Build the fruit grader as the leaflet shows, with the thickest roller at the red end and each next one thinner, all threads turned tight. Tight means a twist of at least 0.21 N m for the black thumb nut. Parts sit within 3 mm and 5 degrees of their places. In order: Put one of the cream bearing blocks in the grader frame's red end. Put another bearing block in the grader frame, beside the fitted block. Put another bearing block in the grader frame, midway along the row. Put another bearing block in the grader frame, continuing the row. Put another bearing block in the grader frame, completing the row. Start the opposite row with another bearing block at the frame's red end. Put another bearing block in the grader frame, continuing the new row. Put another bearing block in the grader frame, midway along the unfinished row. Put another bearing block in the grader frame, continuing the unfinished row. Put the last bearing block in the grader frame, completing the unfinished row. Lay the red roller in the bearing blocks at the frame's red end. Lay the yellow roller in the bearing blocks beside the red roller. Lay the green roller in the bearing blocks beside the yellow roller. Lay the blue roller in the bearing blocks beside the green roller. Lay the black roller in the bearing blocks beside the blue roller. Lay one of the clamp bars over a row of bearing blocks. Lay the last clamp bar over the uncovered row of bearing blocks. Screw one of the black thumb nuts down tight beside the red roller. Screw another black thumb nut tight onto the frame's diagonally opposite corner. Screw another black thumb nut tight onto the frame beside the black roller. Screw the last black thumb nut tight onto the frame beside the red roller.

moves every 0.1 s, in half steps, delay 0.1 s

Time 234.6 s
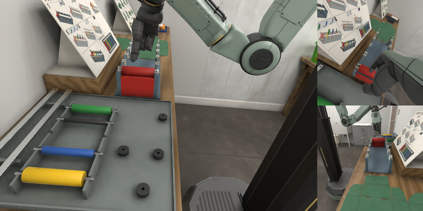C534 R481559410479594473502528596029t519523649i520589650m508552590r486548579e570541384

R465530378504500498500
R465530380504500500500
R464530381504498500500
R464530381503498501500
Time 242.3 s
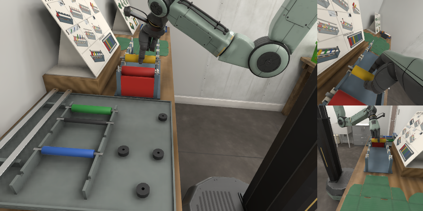C534 R485571443480598500498500600014t519534648i520579650m508554576r486552568e579543386

R500508500
R502508499
R502508499
R500508500
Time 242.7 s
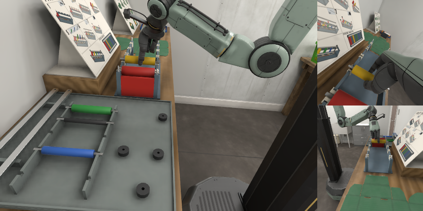C534 R485573443481598500499500600014t520534649i520579650m508554576r486552568e579543386

R500508500
R500508500
R500508500
R500508500
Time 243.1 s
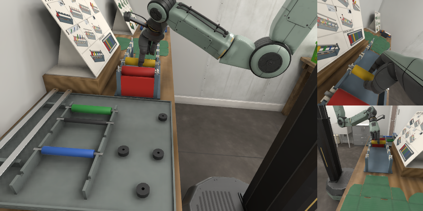C534 R485575443481598500499500600014t520534649i520579650m508554576r486552568e580543386

R500508500
R502506499
R502504499498502501500
hold
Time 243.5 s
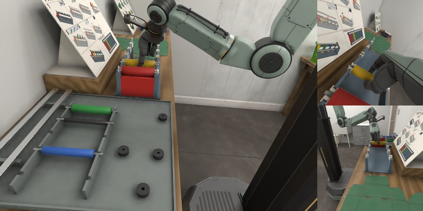C534 R485577443480598500499500600014t520534649i520579650m508554576r486552568e580543386

R500504500500500500500
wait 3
R500500500
hold
hold
R500500500
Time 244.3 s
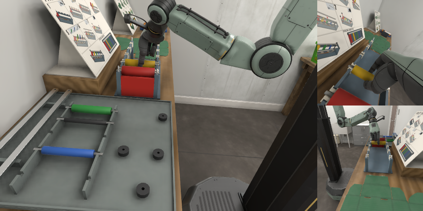C534 R485577443480598500499500600014t520534648i520579650m508554576r486552568e580543386

R500498500
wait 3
Ri502487497
R500500500t501507499i501494499
Rt500499500i500499500
Ri500500499
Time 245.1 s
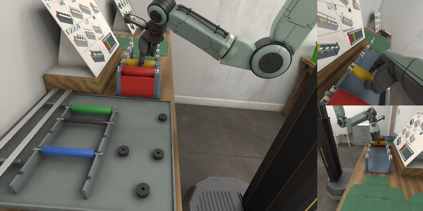C534 R485576443480598500499500600015t520533649i520580650m508554576r486552568e580543386

Ri500501500
Rt500500499i500501500
Rt501499500i500501500
Rt500496500i499503500
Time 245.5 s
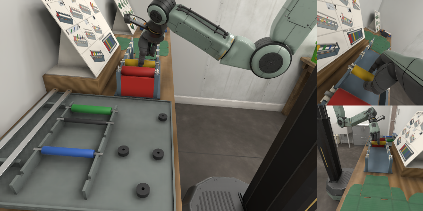C534 R485577443480598500499500600017t520531648i520581650m508554576r486552568e580543386

hold
Rt500497500m500499503r500499503
Ri500501500m500498508r500498506
R500490500t500499500m500498509r500499506
